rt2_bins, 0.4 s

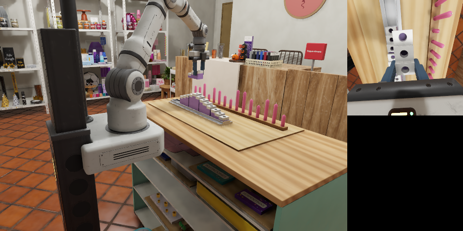R 593 269 216, 0 0 -100, 100 2 0, 40. Base. Camera -245 -820 409, 50 81 -31, 85 -52 1

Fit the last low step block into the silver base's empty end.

0 100 194 111 127 128 123 255 128 128 128
